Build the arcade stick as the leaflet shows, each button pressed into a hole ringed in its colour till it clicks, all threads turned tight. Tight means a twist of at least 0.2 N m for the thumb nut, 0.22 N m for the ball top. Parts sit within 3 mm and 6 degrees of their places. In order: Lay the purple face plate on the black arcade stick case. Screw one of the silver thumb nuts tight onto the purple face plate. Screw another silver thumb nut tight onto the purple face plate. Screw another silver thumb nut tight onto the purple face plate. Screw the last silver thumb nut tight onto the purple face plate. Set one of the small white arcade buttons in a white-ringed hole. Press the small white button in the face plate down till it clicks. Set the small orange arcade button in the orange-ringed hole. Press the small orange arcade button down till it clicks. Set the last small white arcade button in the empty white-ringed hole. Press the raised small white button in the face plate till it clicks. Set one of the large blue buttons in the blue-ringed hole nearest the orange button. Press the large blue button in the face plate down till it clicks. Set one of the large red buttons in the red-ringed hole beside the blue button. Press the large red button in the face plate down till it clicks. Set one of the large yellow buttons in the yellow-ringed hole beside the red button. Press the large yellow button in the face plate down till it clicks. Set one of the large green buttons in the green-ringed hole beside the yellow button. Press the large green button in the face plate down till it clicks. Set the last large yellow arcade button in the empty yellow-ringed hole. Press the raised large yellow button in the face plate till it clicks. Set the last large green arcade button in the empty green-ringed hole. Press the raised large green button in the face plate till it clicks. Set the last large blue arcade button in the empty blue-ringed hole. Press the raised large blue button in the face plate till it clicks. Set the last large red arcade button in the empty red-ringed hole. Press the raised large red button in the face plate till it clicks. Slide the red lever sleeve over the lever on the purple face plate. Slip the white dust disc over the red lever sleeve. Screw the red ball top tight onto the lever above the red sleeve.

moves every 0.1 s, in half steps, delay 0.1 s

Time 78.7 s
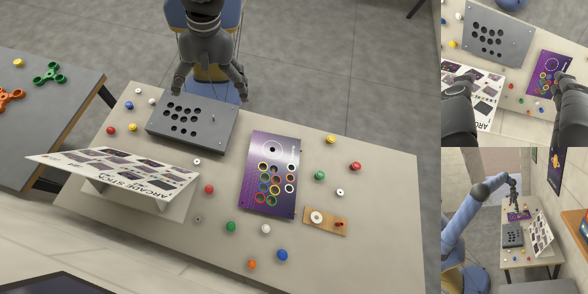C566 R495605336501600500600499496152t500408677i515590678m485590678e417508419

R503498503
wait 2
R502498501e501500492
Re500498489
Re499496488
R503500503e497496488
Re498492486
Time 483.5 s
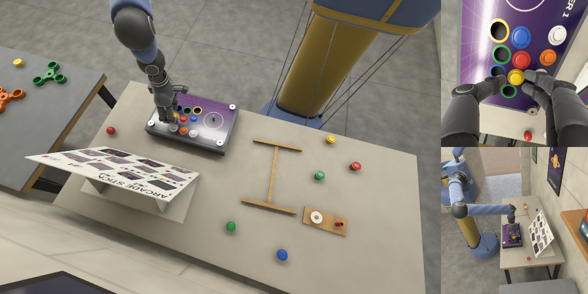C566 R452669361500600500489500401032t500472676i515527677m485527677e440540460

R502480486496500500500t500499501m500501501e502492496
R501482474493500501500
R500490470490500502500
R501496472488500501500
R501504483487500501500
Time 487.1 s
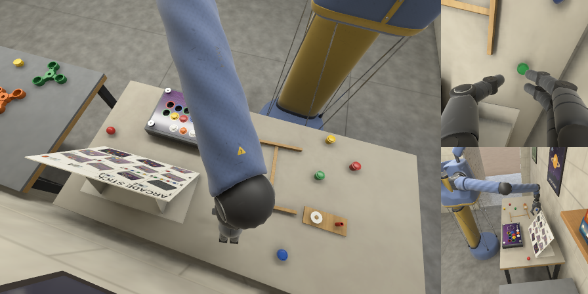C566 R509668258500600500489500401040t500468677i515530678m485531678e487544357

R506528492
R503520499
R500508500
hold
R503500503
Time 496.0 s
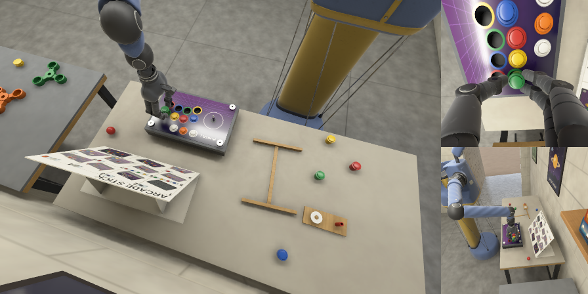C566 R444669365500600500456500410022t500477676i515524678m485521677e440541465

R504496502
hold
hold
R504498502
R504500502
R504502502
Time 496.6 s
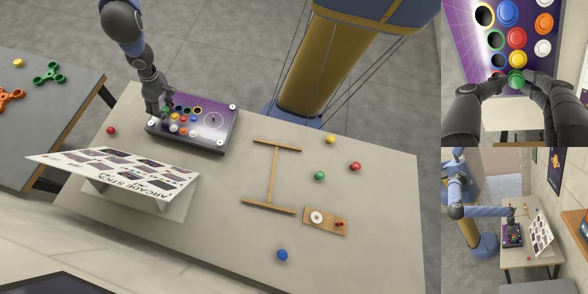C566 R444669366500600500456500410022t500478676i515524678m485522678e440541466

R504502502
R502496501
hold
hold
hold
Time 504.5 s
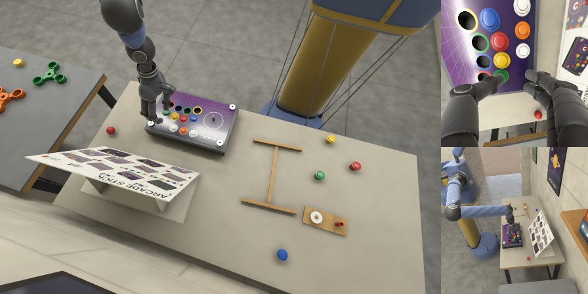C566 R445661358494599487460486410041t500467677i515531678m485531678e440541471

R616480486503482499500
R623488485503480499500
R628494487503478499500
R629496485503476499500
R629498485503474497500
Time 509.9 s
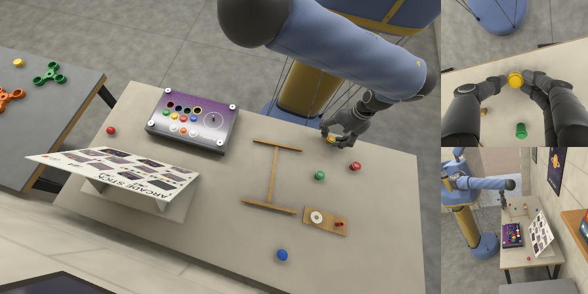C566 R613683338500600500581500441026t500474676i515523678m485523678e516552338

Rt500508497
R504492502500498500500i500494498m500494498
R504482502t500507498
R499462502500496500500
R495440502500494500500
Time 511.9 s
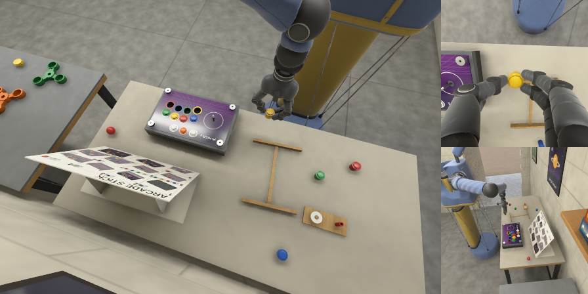C566 R540655353501600500595499468024t500476676i515523678m485523678e452526406

R377498526501488503500e450500631
R379498527501488503500e458504628
R379498527501490503500e467510623
R381498526499490502500e476510618
R379500525499490502500e481510612
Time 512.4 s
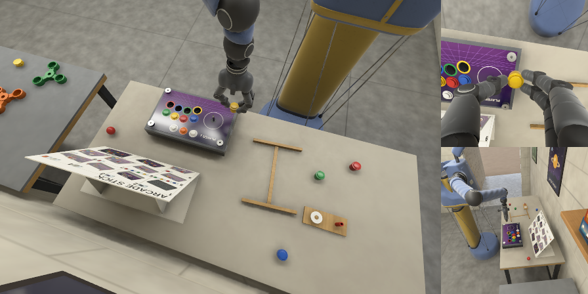C566 R510655360501600500597499477024t500476676i515523678m485523678e444527433

R386504526499490502500e486514599
R398510522501492503500e491516575
R418520518501492503500e494520557
R438528512499492502500e498514534
R462532507499494502500e497514521
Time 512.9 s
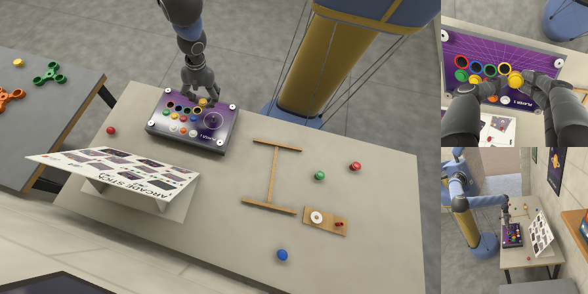C566 R479659366501600500599499487024t500476676i515523678m485523678e440531458

R481524503499496502500
R497522503
R502512501
R504504502
hold
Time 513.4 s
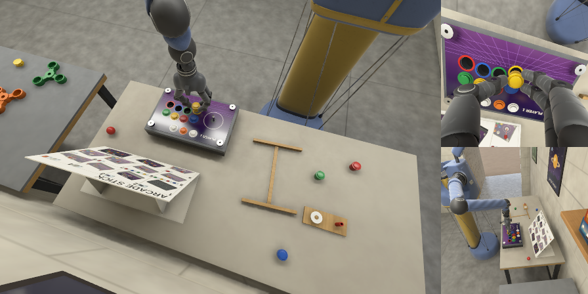C566 R475665367500600500599500489024t500476676i515523678m485523678e440532458

hold
hold
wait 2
R504500502
R505504504
R505506504
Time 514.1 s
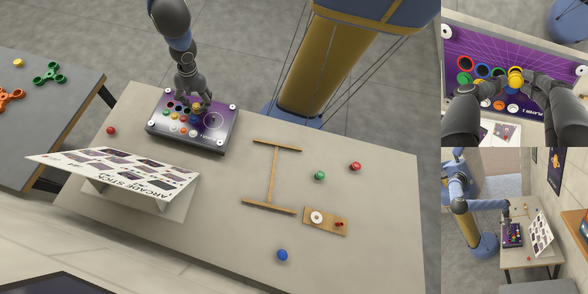C566 R475666367500600500599500489024t500476676i515523678m485523678e440533458

R505504504e499518506
hold
hold
hold
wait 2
R502500501
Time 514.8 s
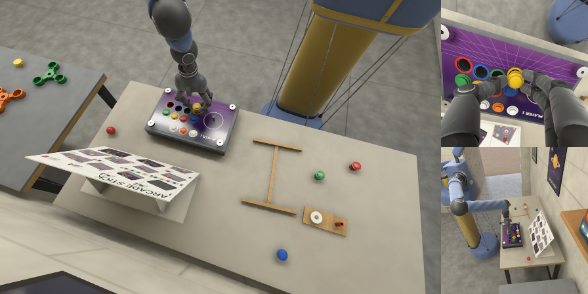C566 R476667367500600500599500489024t500476676i515523678m485523678e440535458

R502502501
R504504502
R504504502
R504506502
R502506501
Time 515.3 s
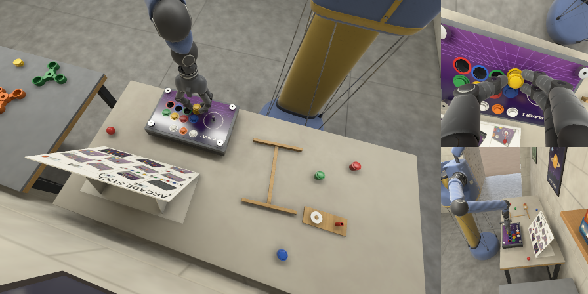C566 R475669367500600500599500489024t500476676i515523678m485523678e440535458

R502506501
hold
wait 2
R504498502t500503499i500497499m500497499
Rt500501500i500499500m500499500
Rt500499500i500502500m500502500
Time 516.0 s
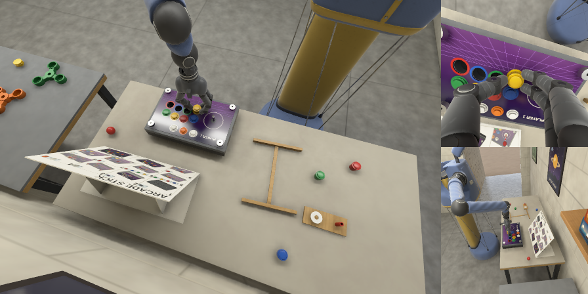C566 R475670367500600500599500489025t500475676i515523678m485523678e440536458

Rt500497500i500503500m500503500
Ri500503500m500503500
hold
Rt500499500i500502500m500502500
Rt500499500m500502500
R502494501
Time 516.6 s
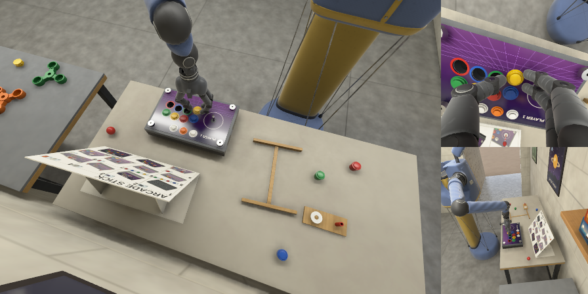C566 R475670367500600500599500489032t500472676i515527678m485527678e440536458

R502488501t500499500i500501500
R509484500501500498500
R518480499500500496500
R525482498499500493500
R531488499500500491500
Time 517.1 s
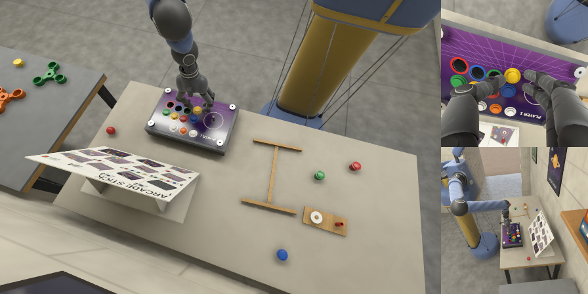C566 R478667367503600499599497489034t500471676i515528678m485528678e440535459

R529498498499500488500
R521506498499500488500
R511508500499500488500
R504508502500500491500
R504506502499500493500
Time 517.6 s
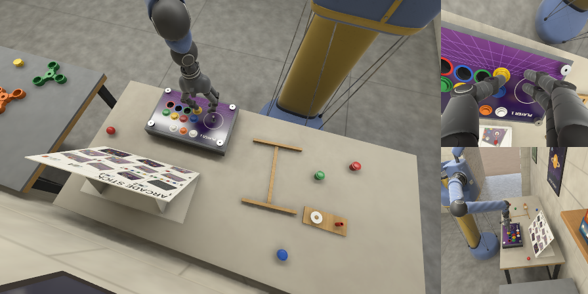C566 R482668367512599499599488489034t500471676i515528678m485528678e440537460

R504508502t500499501
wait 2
Rt500499502
Rt500498502
hold
R505502502t500494502i500503500m500503500
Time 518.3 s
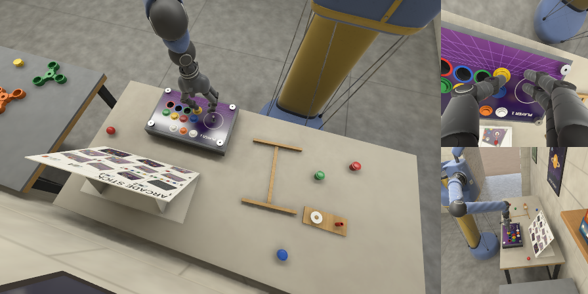C566 R482668367512599498599488489033t500472676i515528678m485528678e440537461

R505492502
R513484499501496498500t500494501m500502500e498494504
R529478498501492498500e500490491
R557476495500488500500t500501499e501488472
R585482492499484502500e502486452
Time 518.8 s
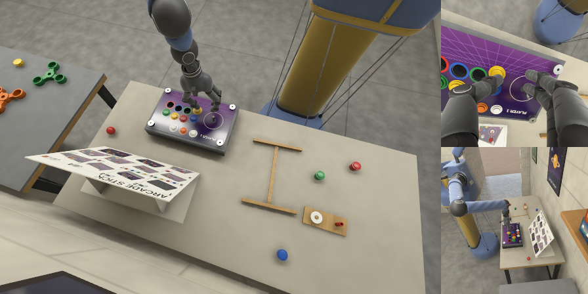C566 R488664366513599499599487494042t500466677i515531678m485530678e440535458

R608490489499478502500
R622494487501474503500
R627498486501472503500e513498396
R627498485499468502500t500501500e523496385
R627496480499466502500e529494377
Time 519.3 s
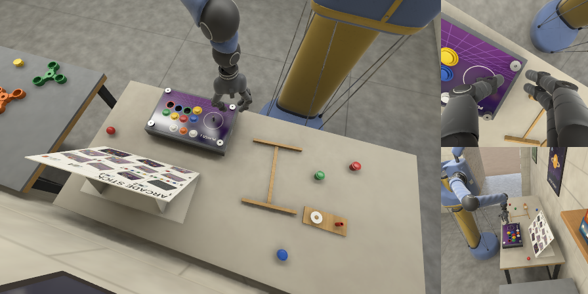C566 R519664362510599502598490518040t500467677i515531678m485530678e443533432

R629494472499464502500e538498366
R622496462499464502500e549498362
R613500452499464502500
R608498439498462504500
R604498428498460504500e577502366
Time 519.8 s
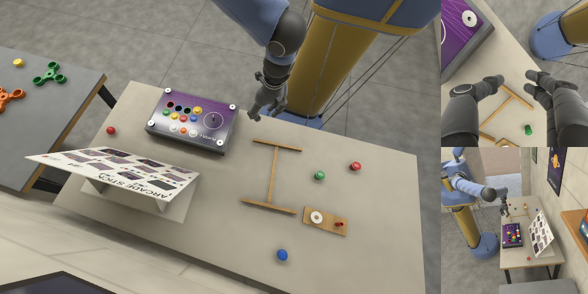C566 R550664351506600504587493549040t500468677i515531678m485530678e459532393

R598498419497460501500e580494380
R591496409497462501500e581494392
R587496403497462503500e585496398
R583498403497462503500e585496409
R583498403495464502500e585496418
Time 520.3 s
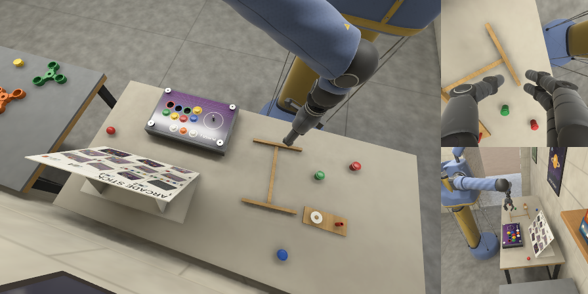C566 R573664327502600504564495577040t500468677i515531678m485530678e482531362

R583498401495464502500e587498423
R578506408496468500500e585504433
R572512416496470500500
R560520430496474500500
R542530451496476500500
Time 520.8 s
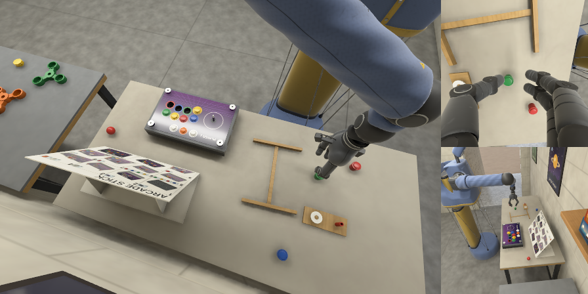C566 R592666303501600502539498592040t500468677i515531678m485530678e505531344

R526534470496480500500
R512532488496484500500
R506524496497490501500
R502514501
hold
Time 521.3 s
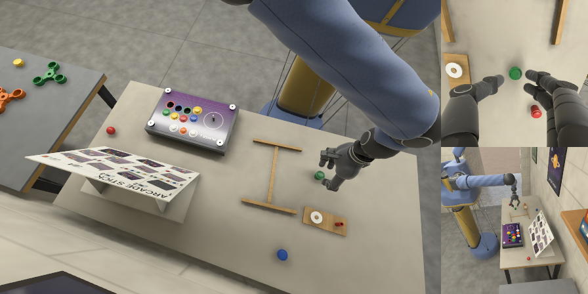C566 R595674299500600500528500596040t500468677i515531678m485530678e510536340

R501500503
hold
R502500501
hold
R502502501
R502508501
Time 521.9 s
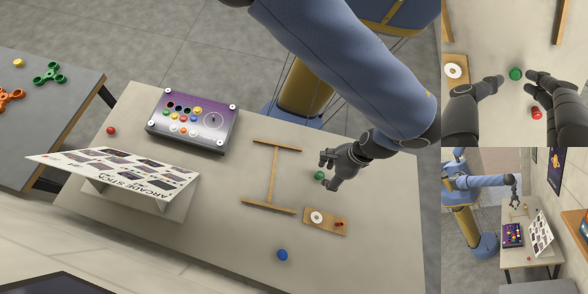C566 R595674299500600500528500596040t500468677i515531678m485530678e510536340

R502520501
R502530501e502518496
R502532501
R504522502
R503516503
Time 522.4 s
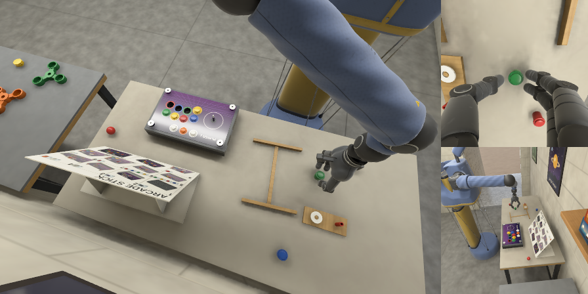C566 R595681299500600500528500596040t500468677i515531678m485530678e512540340

R502508501
R502504501
hold
hold
Rt500504500i500497500m500496500
Rt500511500i500489500m500489500
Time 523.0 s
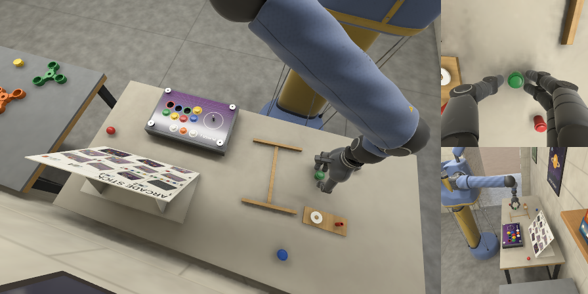C566 R595683299500600500528500596039t500468677i515531678m485530678e512542340

Rt500503499i500498499m500498499
Rt500502500i500499500m500498500
Rt500502500i500499500m500499500
Rt500506499i500495500m500495500
Rt500508498i500493499m500493499
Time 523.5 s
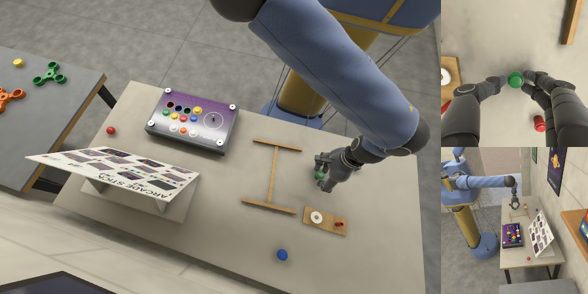C566 R595683299500600500528500596027t500475677i515525678m485524678e512542340

Rt500508497m500493498
Rt500508497i500494498
R502488501500498500500i500494498
R501474503500496500500
R495450506500494500500
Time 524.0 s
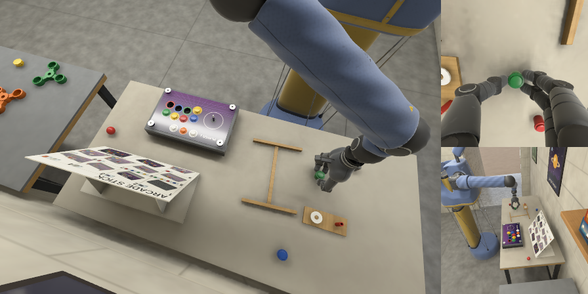C566 R595681299500600500527500596024t500477676i515524678m485523678e511540340

R485430513500492500500
R464420528500492500500e456438531
R441426544500490500500
R417444559500488500500
R403466570502488501500
